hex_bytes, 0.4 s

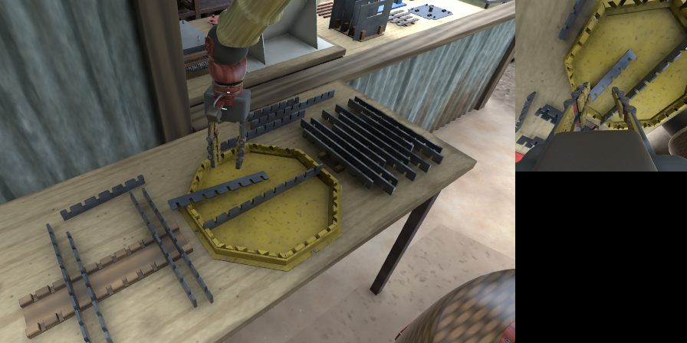R -56 556 622, -3 100 -8, 97 1 -24, 46. Base. Camera 662, 2 69 72, 100 -3 0

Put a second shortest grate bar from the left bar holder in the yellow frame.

7BD7F88078447D6B97A78800800800
